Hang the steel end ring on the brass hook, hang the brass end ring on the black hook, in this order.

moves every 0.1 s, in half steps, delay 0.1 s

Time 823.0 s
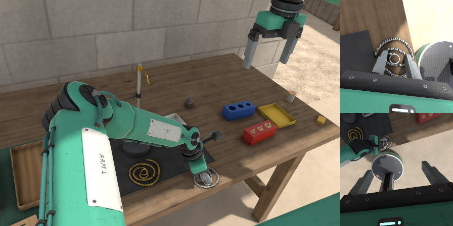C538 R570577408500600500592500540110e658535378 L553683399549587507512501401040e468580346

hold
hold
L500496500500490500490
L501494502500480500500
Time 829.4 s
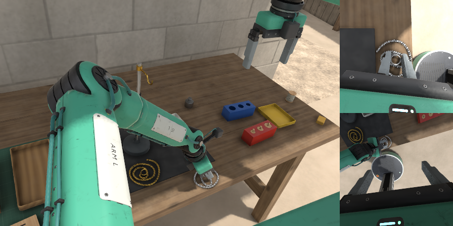C538 R570577408500600500592500540110e658535378 L553678399547587515531500405024e472570347

L497440505
L495456503
L498474501
L500486500
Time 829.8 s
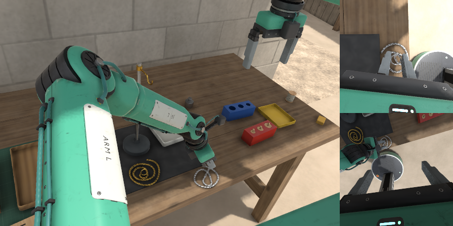C538 R570577408500600500592500540110e658535378 L552667400547587515531500405024e469562345

hold
L499498498
hold
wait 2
L499486498500502500500
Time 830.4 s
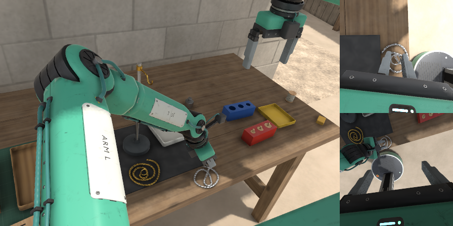C538 R570577408500600500592500540110e658535378 L552666400547587515531500405024e469562345

L497470497e495484495
L493446496500506500500
L487424493500512502500
L471408491499520504500
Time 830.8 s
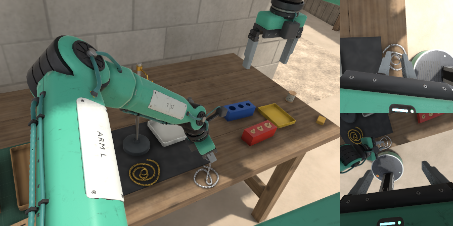C538 R570577408500600500592500540110e658535378 L551658400548587514527500404024e467558343

L457402489499528504500
L443406488499534504500
L435412490499538504500
L434414491499544506500e464492479
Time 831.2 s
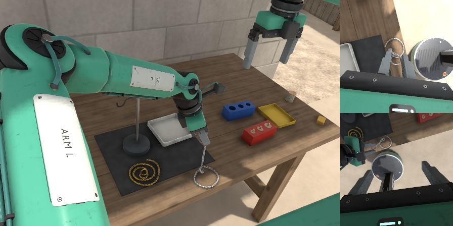C538 R570577408500600500592500540110e658535378 L541637398546589503505501400024e456552337

L437416494499546506500e481488485
L442412500500546506500
L448412503500548506500
L447412507502548507500
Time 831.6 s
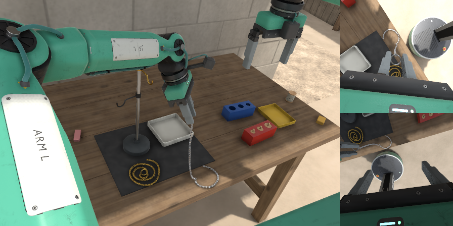C538 R570577408500600500592500540110e658535378 L528618399541590488471501404024e450548333

L444416510502548507500
L435422512502548507500
L432432516502548507500e527486509
L438446517502544507500
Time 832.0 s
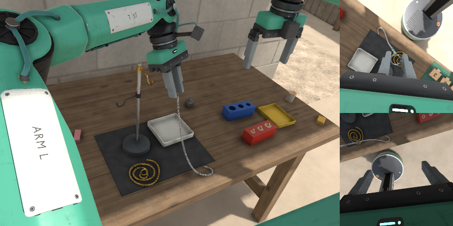C538 R570577408500600500592500540110e658535378 L515601402530592477439501421024e452545332

L446464517503538505500
L462484513503528503500
L477496509501516502500
L489500503501508502500
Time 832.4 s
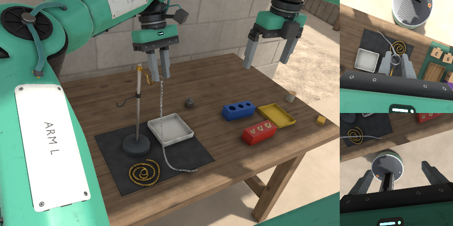C538 R570577408500600500592500540110e658535378 L505594406521594472421500439024e456544334

hold
hold
hold
hold
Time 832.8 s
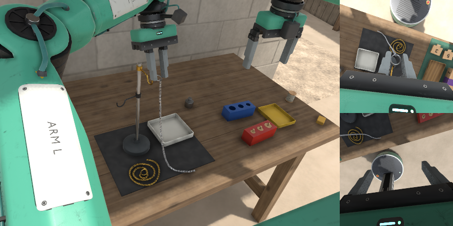C538 R570577408500600500592500540110e658535378 L504594406520594472419500441024e457544335

hold
hold
hold
hold
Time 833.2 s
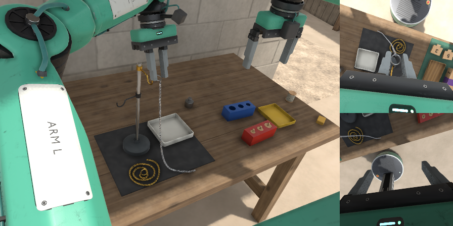C538 R570577408500600500592500540110e658535378 L504594406520594472419500441024e457544335

hold
hold
hold
hold
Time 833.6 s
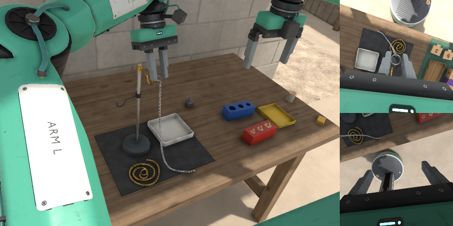C538 R570577408500600500592500540110e658535378 L504594406520594472419500441024e457544335

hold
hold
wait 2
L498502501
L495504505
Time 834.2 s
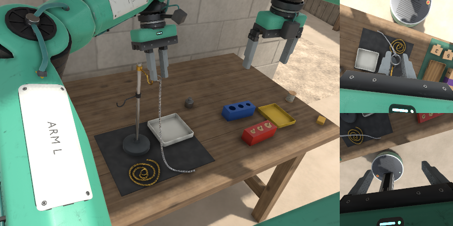C538 R570577408500600500592500540110e658535378 L504594406520594472419500441024e457544335

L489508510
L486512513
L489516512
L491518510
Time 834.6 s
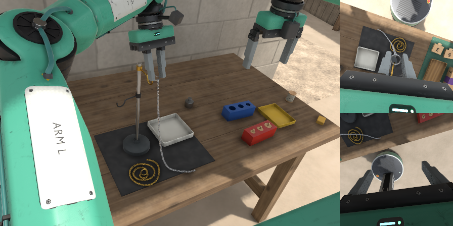C538 R570577408500600500592500540110e658535378 L502597409520594472419500441024e459546336

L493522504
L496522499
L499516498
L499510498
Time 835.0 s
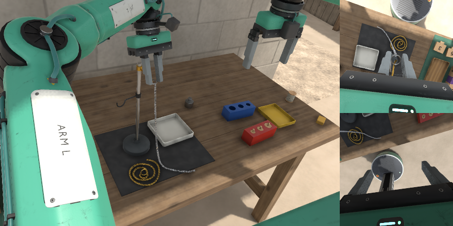C538 R570577408500600500592500540110e658535378 L501601411520594472419500441024e459549338

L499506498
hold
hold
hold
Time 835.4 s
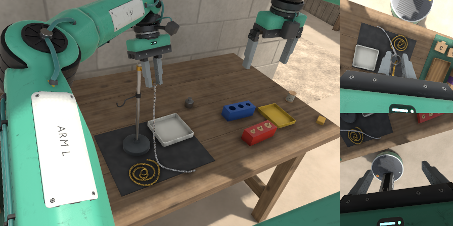C538 R570577408500600500592500540110e658535378 L501603412520594472419500441024e459550338

hold
L499496496500500500512
hold
L499498498
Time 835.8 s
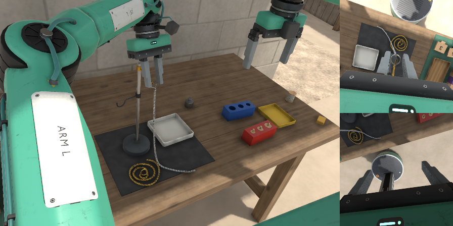C538 R570577408500600500592500540110e658535378 L501603411520594472419500441036e459550338

hold
hold
hold
hold
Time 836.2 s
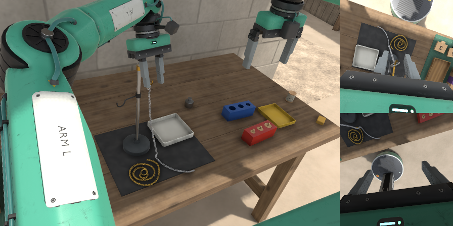C538 R570577408500600500592500540110e658535378 L501603412520594472419500441036e459550338

hold
L499498496
hold
hold
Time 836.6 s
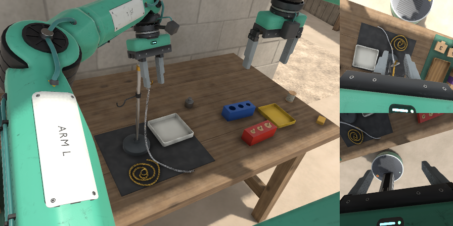C538 R570577408500600500592500540110e658535378 L501603412520594472419500441036e459550338

hold
hold
hold
hold
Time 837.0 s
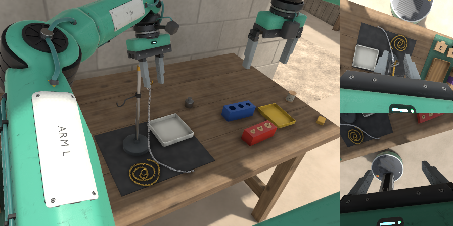C538 R570577408500600500592500540110e658535378 L501603412520594472419500441036e459550338

hold
hold
hold
hold
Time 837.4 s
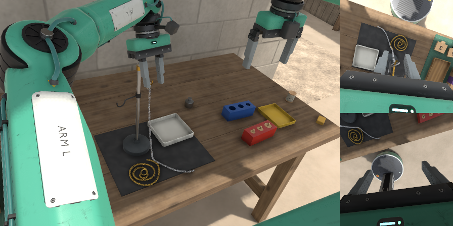C538 R570577408500600500592500540110e658535378 L501603412520594472419500441036e459550338

hold
hold
hold
hold
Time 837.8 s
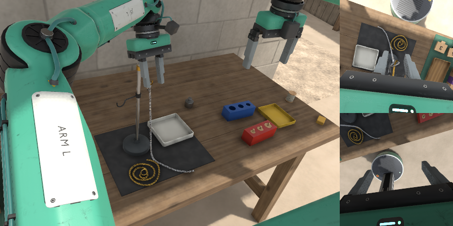C538 R570577408500600500592500540110e658535378 L501603412520594472419500441036e459550338

hold
hold
hold
hold
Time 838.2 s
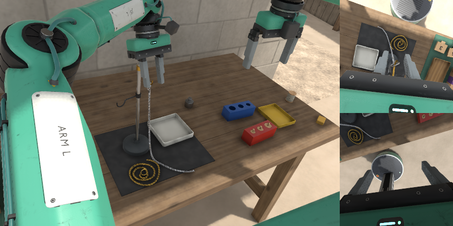C538 R570577408500600500592500540110e658535378 L501603412520594472419500441036e459550338

L504492484500498498506
L509486471499492498500
L508486452497482497500e465482475
L504492437495470495500e444480461
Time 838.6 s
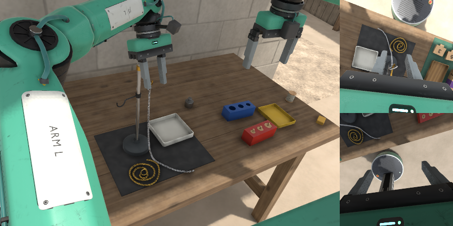C538 R570577408500600500592500540110e658535378 L503602408522594472422500437042e457549336

L488510435492456490500
L472534439491448487500
L464556447491446485500
L464572454491446485500e420534442
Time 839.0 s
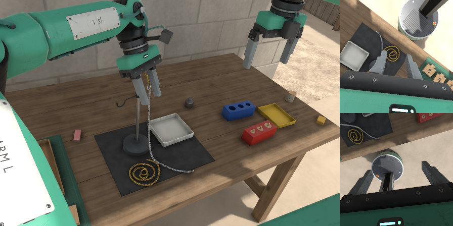C538 R570576408500600500592500540110e658535378 L499606394537590478448500415042e440547325

L474586463493450486500e434540450
L482596473495452486500e445548457
L488604489497454487500e458558471
L493606504499456487500e471562484
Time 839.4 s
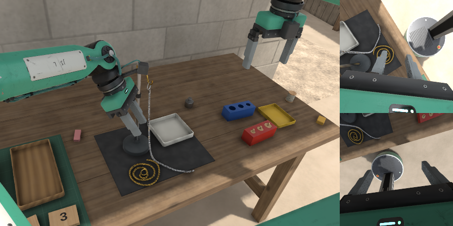C538 R570577408500600500592500540110e658535378 L494627388553584491484500401042e424556313

L496612516501458488500e483562496
L498610524503458488500
L496610530503460488500
L496610530503464488500
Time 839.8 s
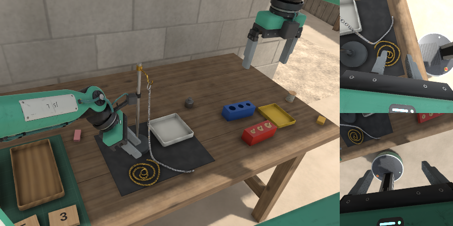C538 R570577408500600500592500540110e658535378 L494651392561579510516500401042e419569311

L498600524504470491500
L498584516503476495500e508554510
Re495500503 L498556508503484497500e508534508
L500532502502492499500
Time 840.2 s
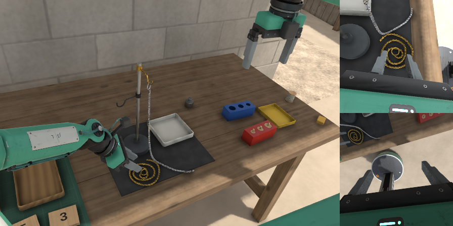C538 R570577408500600500592500540110e658536378 L493672397562575524536499407042e420584312

L500512500502496500500
hold
hold
hold
hold
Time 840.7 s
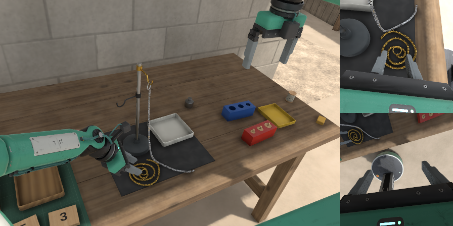C538 R570577408500600500592500540110e658535378 L493675397562574526539500408042e420586313

hold
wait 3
L506504501500500500475
L514510503
L519520505500498500500
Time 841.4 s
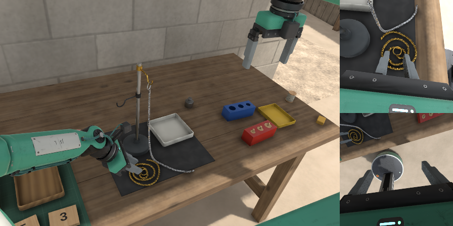C538 R570576408500600500592500540110e658535378 L494676398562574526539500408021e421586313

L521528505500496500500
L516526504
L508518500
L502508499
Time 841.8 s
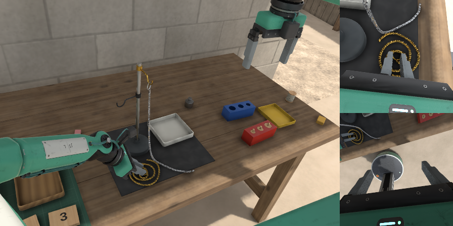C538 R570577408500600500592500540110e658535378 L498681399561574527541500409017e424590316

L500502498502500500513
hold
L500498498500500500500
hold
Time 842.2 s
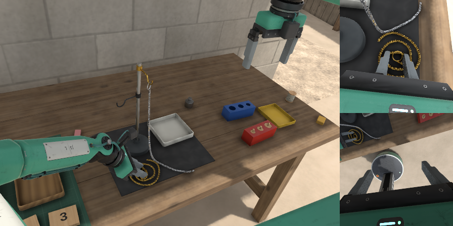C538 R570577408500600500592500540110e658535378 L498682399561574527541500409030e424591316

hold
L506500500
L513500499
L513500499
L508500500
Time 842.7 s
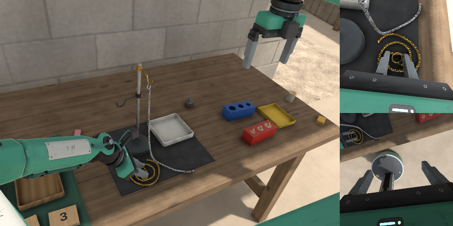C538 R570576408500600500592500540110e658535378 L499682399561574527540500409030e425591317

hold
L502500499
L502500499500500500490
hold
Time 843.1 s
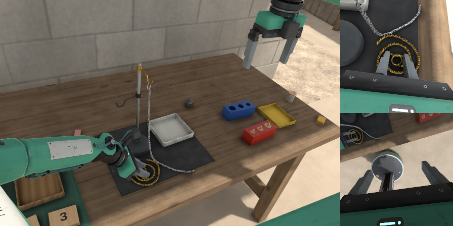C538 R570576408500600500592500540110e658535378 L500683400561574527540500409030e425591318

hold
hold
L500498498
L500484498500500500496
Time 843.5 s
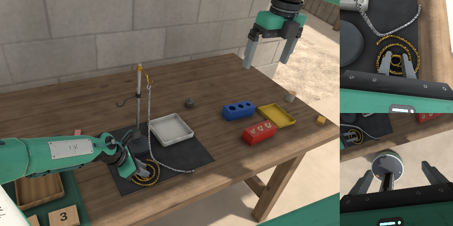C538 R570577408500600500592500540110e658535378 L500683400561574527540500409024e425591318

L500464498
L500438498
L500422498
L500434498
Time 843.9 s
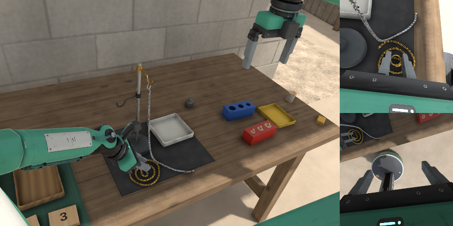C538 R570577408500600500592500540110e658535378 L500673400561574527541500409024e424585317

L501458496
L500480498
hold
L500498498
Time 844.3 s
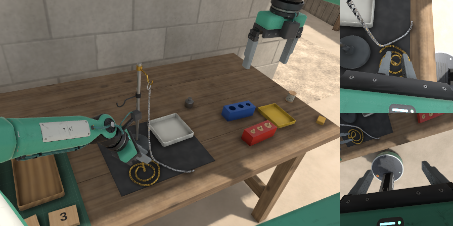C538 R570577408500600500592500540110e658535378 L500665400561575527540500409024e423579316

hold
hold
hold
L499486498e503488503
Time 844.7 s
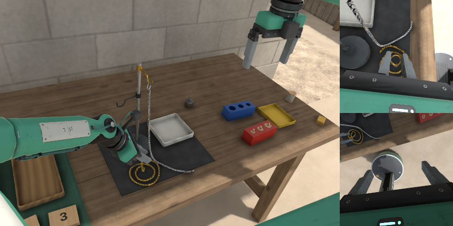C538 R570577408500600500592500540110e658535378 L500665400561574527540500409024e423579316

L499470498e502474500
L499444498500498502500e499462496
L493422494500496502500e493448486
L477406492499492506500
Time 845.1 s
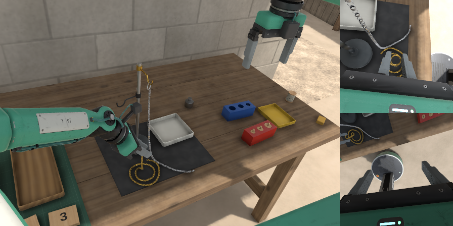C538 R570576408500600500592500540110e658535378 L500657400560575527542500409024e423573315

L460400494496486507500
L446404509493482511500
L437412527493478513500
L430422540491480512500
